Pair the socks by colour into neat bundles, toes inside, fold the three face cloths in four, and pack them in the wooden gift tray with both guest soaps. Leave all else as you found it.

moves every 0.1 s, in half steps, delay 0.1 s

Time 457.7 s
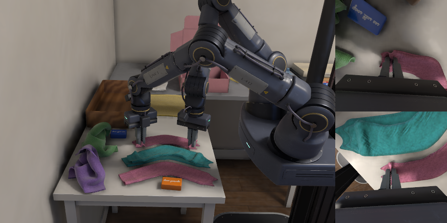C525 R525652498500600500410500543003e541527539 L478651500499600500587501549007e527549458

hold
hold
R502498502 L502498498
R502492500 L504494499
R502480498 L504480499
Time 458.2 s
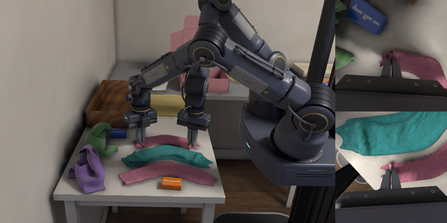C525 R525651499500600500410500543003e541527539 L478651500500600500587501549003e528549458

R503468496 L502466498
R503458495 L503456495
R502454490500502500500 L502454490500500498500
R501452484 L501454484
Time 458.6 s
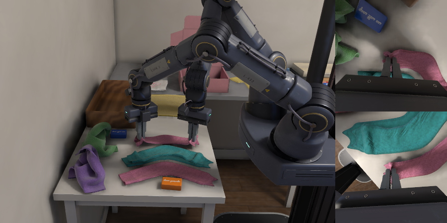C525 R525644498500600500410500543003e544524541 L478644499499600500587500549003e529545457

R502454482 L500454480
R503456476 L503456476
R502460470 L502460472
R501464464 L501464465
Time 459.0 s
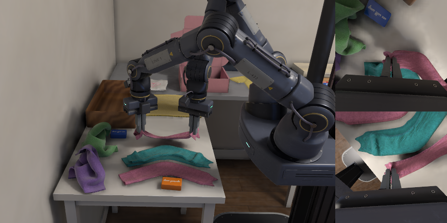C525 R525635493500600500410500544003e548521543 L478635495500600500587500549003e532540453

R502470462 L502468462
R502476460 L502474458
R501482455 L503480456
R501490453 L501490453
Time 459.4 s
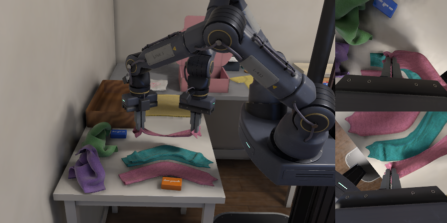C525 R525629485500600500410500544003e549520541 L478629487500600500587500549003e535535447

R502496451 L502496451
R502500451 L500500451
R502502451 L501500453
R502502451 L502502451
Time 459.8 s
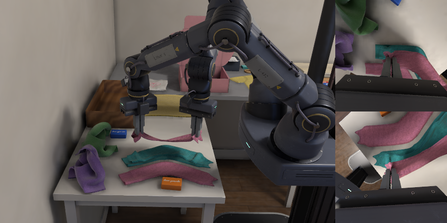C525 R525629475500600500410500544003e548522534 L478629477501600500587499549003e537533441

R502504451 L502502451
R503510454 L502510451
R504514460 L501514455
R503522464 L500522457
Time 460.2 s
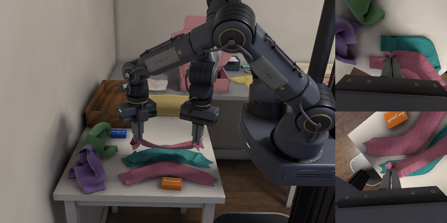C525 R526630465500600500410500544003e546525526 L478630466500600500587500550003e538532435

R502528470 L499528463
R504534472 L500534467
R503536474 L500536469
R503538474 L502536470
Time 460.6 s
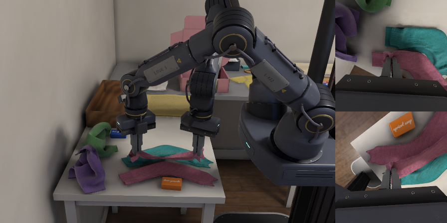C525 R526636458500600500410500544003e545529519 L478637459501600500587499549003e537534431

R503538474 L502538470
R503538474 L501538474
R503538476 L501538476
R500536480 L502534480
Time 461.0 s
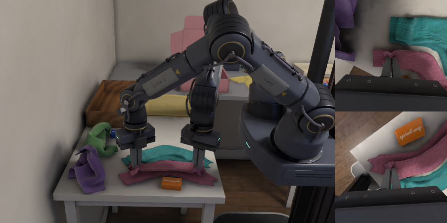C525 R526645453500600500410500544003e543535512 L478645452501600500587499549003e535538428

R501532484 L504532482
R502524488 L502524488
R501512494 L501512494
R500504498 L500504498
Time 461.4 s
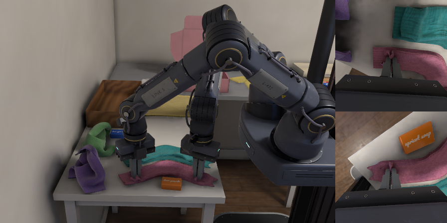C525 R526651449500600500410500544003e542540507 L478651449501600500587499549003e533541427

R502502500
hold
hold
R502498500 L502498500
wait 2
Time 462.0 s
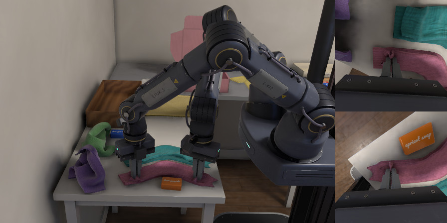C525 R526651449500600500410500544003e542541506 L478651449500600500587500549003e533541426

R502500502 L502500502
R502498502 L502498502
hold
L502498500
R502500500
hold
R502500502500500500510 L502500502500500500510
R502502502500500500507 L502502502500500500507
hold
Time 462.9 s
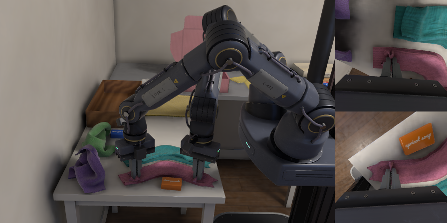C525 R526651449500600500410500544003e542541506 L478651449500600500587500549003e533541426

hold
hold
hold
hold
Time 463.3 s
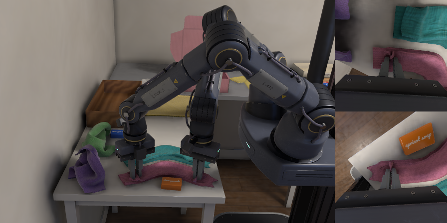C525 R526651449500600500410500544009e542541506 L478651449500600500587499549010e533541426

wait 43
R504500503500500500507 L500500500500500500506
R506500501 L498500500
R508500500500500500514 L495500497500500500513
R511500498 L495500497
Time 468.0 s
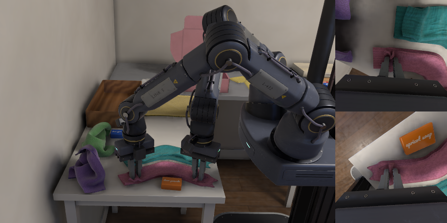C525 R526651449500600500410500544010e542541506 L477651449501600500587499549010e533542426

R511500498500500500520 L495500497500502502520
R509500498 L495500497
R509500498500500502507 L495500497500500500507
R509500498 L495500497
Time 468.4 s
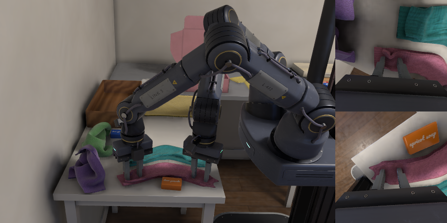C525 R528651448500600500410500544036e543541505 L476651448500600500587500549036e533542426

R509498498500500500507 L495498497500500500507
R509500498 L494498499
R509500498500500500507 L494500499500500500507
R511498498 L494498499
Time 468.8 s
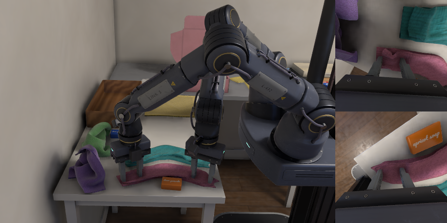C525 R530651447500600500410499544050e543540504 L474651447500600500587499549049e532543426

R509498498 L495498497
R509498498 L495498497
R506496499 L496496497
R504492501 L498490500
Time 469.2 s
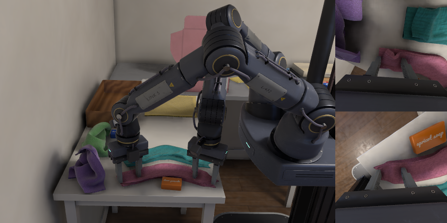C525 R531651447499600500410499544051e544540504 L473651446501600501587499549050e532544425

R504484501 L500478498
R502476500 L501462496498500502500
R502476502500498500497 L504450491498500502497
R502484502 L506444483
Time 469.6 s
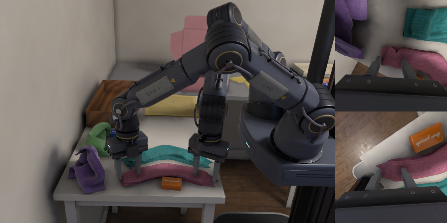C525 R531647447499600500410499544050e545538504 L473645445500600500587500549050e533542425

R505494503500500500492 L509444473500500500495
R506498501 L515450466
R506498501500500500491 L518454461
R508498502 L521456455500500500496
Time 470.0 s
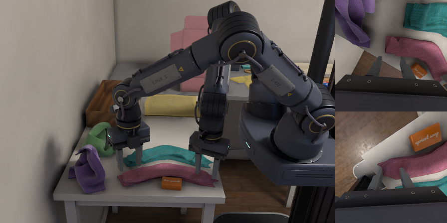C525 R532646447500600500410499544038e546537505 L475635439500600500587500549045e538536422

L522460453500500500494
L522464453
R502498502500500500497 L520468451
L520470449
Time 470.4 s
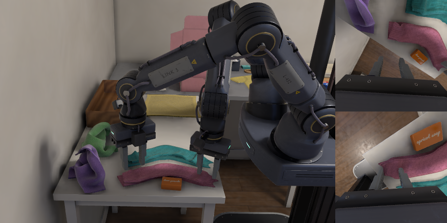C525 R533646447500600501410499543034e546537505 L479627429500600500587500549039e545530417

R502500502 L523472446500500500496
L524476444
L523480447
R502500502 L520484453
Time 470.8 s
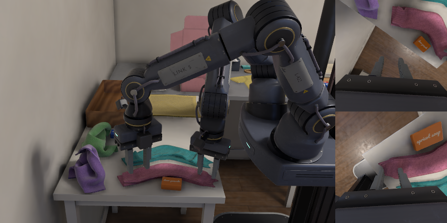C525 R533646447500600501410500543035e546537505 L483622417500600500587500549035e552527412

L515488464
L511492476
R502500500 L507496487
hold
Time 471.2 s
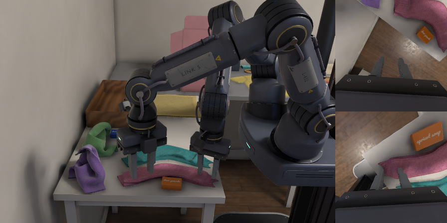C525 R533646447500600501410500543035e546537505 L486620410500600500587500549035e556526409

hold
R502498502
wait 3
R502498502 L503498505
hold
L502496502
hold
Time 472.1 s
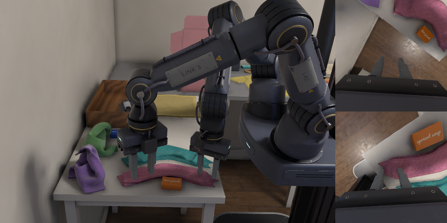C525 R533646447500600501410499543035e546537505 L486620410500600500587500549035e556526409

hold
R502504502
R499508504498500500500
R499510504
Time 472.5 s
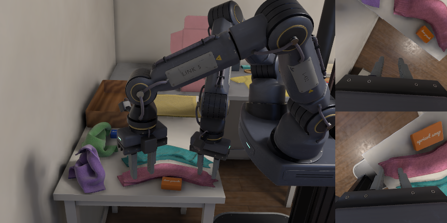C525 R533647447500600501410500543035e546537505 L486620410500600500587500549035e556526409

R500510502
hold
hold
R500498502
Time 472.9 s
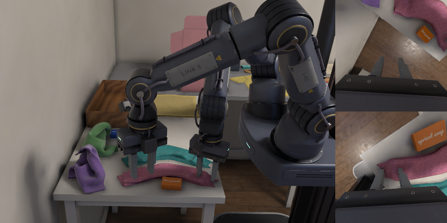C525 R532649447500600500410500543035e545538505 L486620410500600500587500549035e556526409

hold
hold
R502502502
R502504502
R502506502
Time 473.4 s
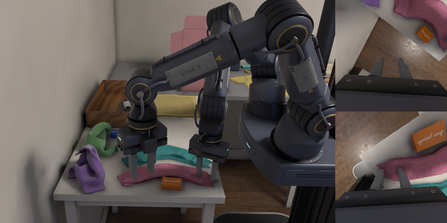C525 R532649447500600500410500543035e545538505 L486620410500600500587500549035e556526409

R502506500
R502506500
R502506500
R502506502
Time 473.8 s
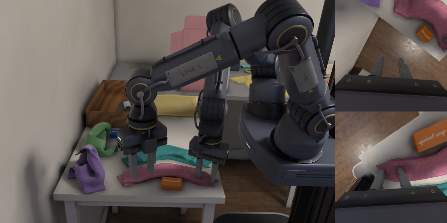C525 R532651447500600500410500543035e545539504 L486620410500600500587500549035e556526409

R502506502500502500494
R502506502
hold
hold
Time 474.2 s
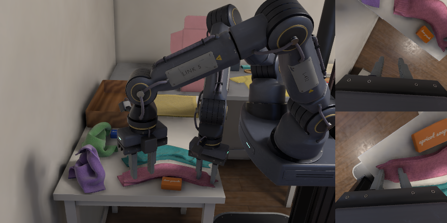C525 R532651447500600500410500544034e545540504 L486620410500600500587500549035e556526409

hold
hold
R504506503498498500496
hold
R501504504500500498495
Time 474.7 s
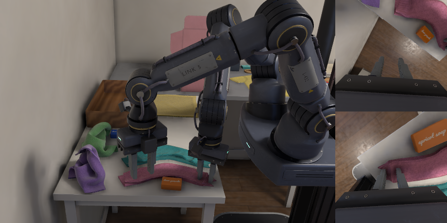C525 R532651447499600500410500544025e545540504 L486620410500600500587500549035e556526409

R499506504500500498500
R497506505500500500495
hold
R497506505500500500495
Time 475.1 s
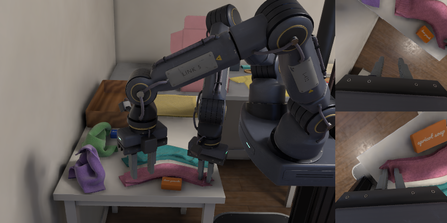C525 R531651447500600500410500544015e544540504 L486620410500600500587500549035e556526409

R496506507
R496506507500500498495
R496506507500500498495
R497506505
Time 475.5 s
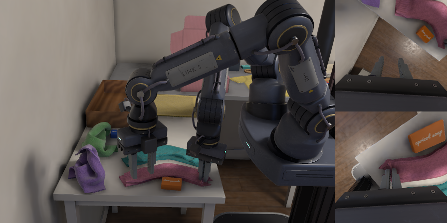C525 R530651448500600500410500544003e544540505 L486620410500600500587500549035e556526409

R495506507
hold
R497504505
hold
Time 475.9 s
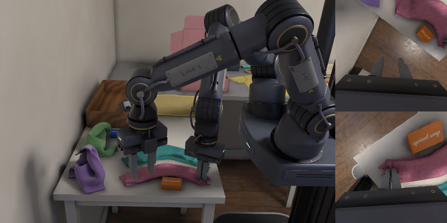C525 R529651448500600499410501544003e543540505 L486620410500600500587500549035e556526409

hold
R501506504
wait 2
R501502504
R499498504500498498500
R497490505499498496500
R497480505496496491500
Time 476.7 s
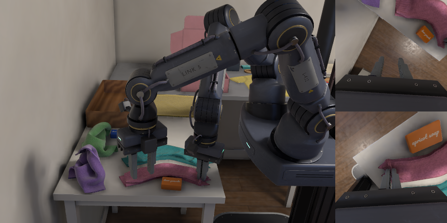C525 R529651448501600500410501543003e543540506 L486620410500600500587500549035e556526409

R493472505494494489500
R489470506493494484500
R486472507494492480500
R484474509492492478500
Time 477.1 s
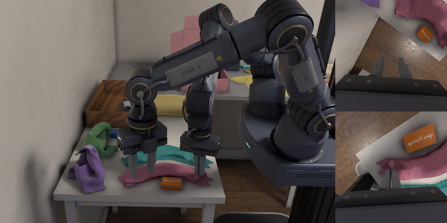C525 R527646449509600496409510540003e539540512 L486620410500600500587500549035e556526409

R484480507492492480500
R486484507493494482500
R491490504495496487500
R495494503496498491500
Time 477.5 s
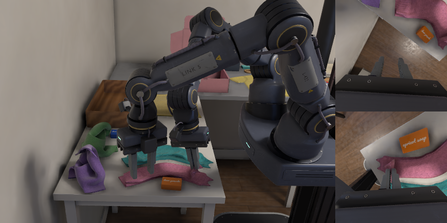C525 R524642451524597492409525534003e532545519 L486620410500600500587500549035e556526409

R499498504
hold
hold
hold
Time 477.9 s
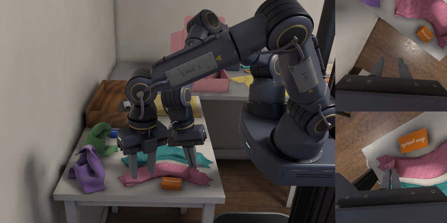C525 R523641451528596491410529533003e531546520 L486620410500600500587500549035e556525409

R498498502500498498500
R495496503499498496500
R491496504496496489500
R485496505495494485500
R480496506494494480500
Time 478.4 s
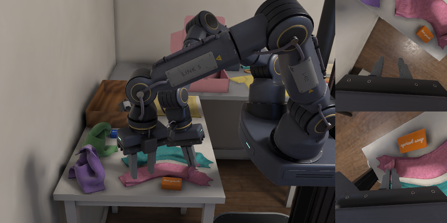C525 R521641451531595490411533531003e530548521 L486620410500600500587500549035e556526409

R478496506492492478500
R478496508492492478500
R478496508492492478500
R478498508492492478500
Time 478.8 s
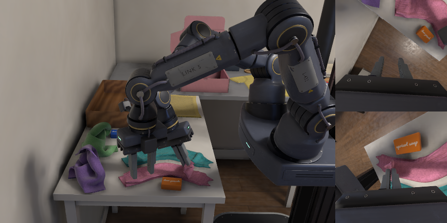C525 R517640452546588488415547525003e525557522 L486620410500600500587500549035e556526409

R478502506494492478500
R480510508494492478500
R482514507494494480500
R484516507495494483500
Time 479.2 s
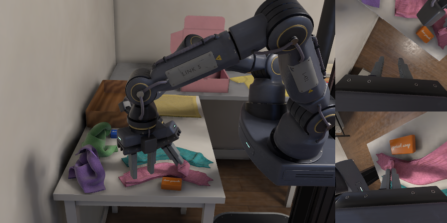C525 R512641453560579487423561517003e522569520 L486620410500600500587500549035e556525409

R485518505497494485500
R487518505498496489500
R491518506499498494500
R495512505498498498500
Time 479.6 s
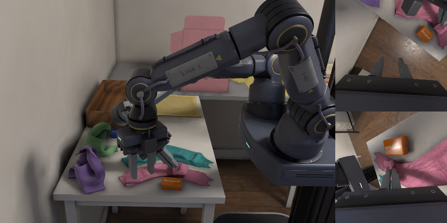C525 R508645454569572488429570513003e523582514 L486620410500600500587500549035e556525409

R500508502
R500502502
R502500502
hold
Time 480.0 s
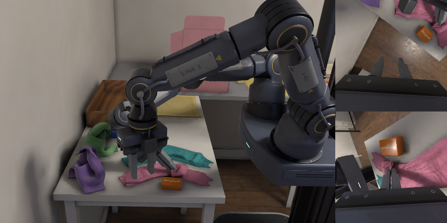C525 R507647455570571488430571512003e523585512 L486620410500600500587500549035e556525409

hold
R504498503500500500509
hold
hold
R502498502
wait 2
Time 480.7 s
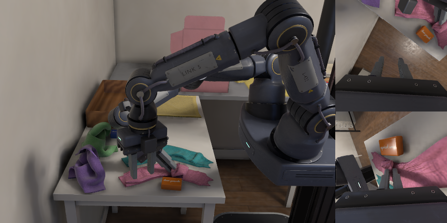C525 R507647455570571488430571512012e523585512 L486620410500600500587500549035e556525409

R504496501500500500508
R506494501
R510492500500500500508
R510492502
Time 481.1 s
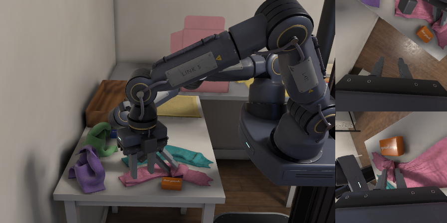C525 R507647455570571488430571512020e523585512 L486620410500600500587500549035e556525409

R510492502
R508490502
R504490501
R497494504
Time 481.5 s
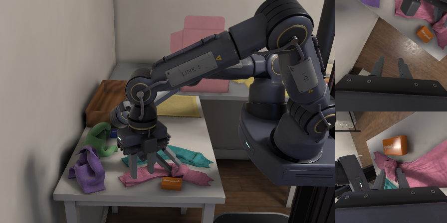C525 R509645454570571488430571512028e523582514 L486620410500600500587500549035e556525409

R485494505500500502500
R472490507501500504500
R468478506502500513504
R478464506504502521500
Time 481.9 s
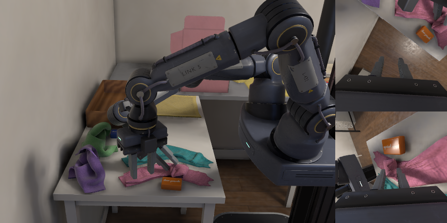C525 R505644455569572488429570512028e524584511 L486620410500600500587500549035e556525409

R487454504506504530506
R495458503507506534500
R506470499507506534503
R519480496507508534500
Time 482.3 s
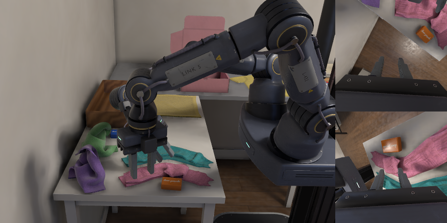C525 R502636455554584490418555517034e523570516 L486620410500600500587500549035e556525409

R532490492508508532500
R543492490506508532500
R549494489506508530500
R551494488507510528500e533440497
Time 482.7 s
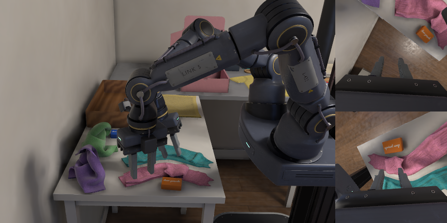C525 R507634454532594492409533524035e528552520 L486620410500600500587500549035e556526409

R551498488507510524500
R551504488506508522500
R549512487506508522500
R547520487506510520500
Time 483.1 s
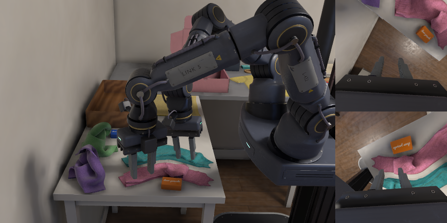C525 R517634451514599495406515531035e536540518 L486620410500600500587500549035e556525409

R543526488507508516500
R537528489506506511500
R528524493503506507500
R519516496501504504500
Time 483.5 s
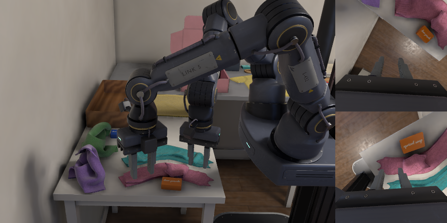C525 R526639448502600500407502537035e543536511 L486620410500600500587500549035e556525409

R511508498
hold
hold
hold
